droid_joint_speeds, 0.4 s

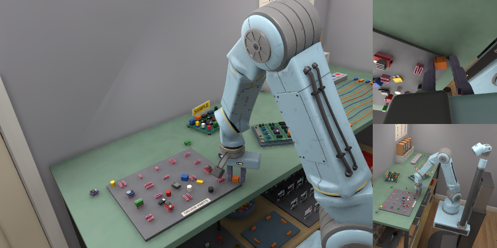R joints -36 20 -42 135 15 35 20, 403 1 24, 3 -2 -100, -81 -59 -2, 25. Torso joints 437. Base. Camera -110 469 577, 75 -47 -47, -57 -82 -8

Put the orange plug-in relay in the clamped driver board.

[0.00, 0.00, 0.00, 0.00, 0.00, 0.00, -0.01, 1.00, 0.000, 0.000, 0.000, 0.000]
